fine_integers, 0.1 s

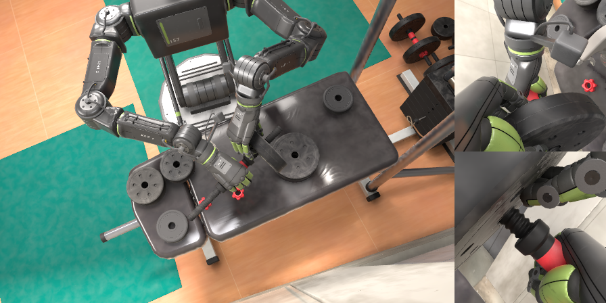R 644 64 226, 25 33 -91, 77 51 39, 0, tips 12 58 113, 20 39 68, 5 38 68, -9 32 66, -18 31 64. L 572 104 342, 25 35 -90, -46 86 21, 30, tips 15 -22 124, 21 -67 125, 4 -67 126, -12 -65 122, -28 -83 110. Base. Camera 901 38 1268, -33 -1 -95, 26 96 -10
64430,6419,22608,13868,26662,6414,0,1246,5839,11332,1974,3949,6769,531,3755,6760,-851,3194,6586,-1810,3051,6445,57188,10450,34208,-6201,27113,4190,2962,1510,-2220,12428,2082,-6658,12517,448,-6706,12564,-1176,-6451,12193,-2776,-8283,10977,0,0,0

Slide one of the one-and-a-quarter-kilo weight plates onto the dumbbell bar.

64164,6553,22983,13653,27060,6753,0,1376,8426,9524,1916,4039,6225,654,3867,6169,-933,3329,6208,-1509,3174,5752,57094,10402,34613,-6184,27037,4252,1493,1414,-6514,10532,1992,-4367,11697,486,-5248,12026,-1066,-5459,11797,-2775,-8288,10975,-17,5,-5
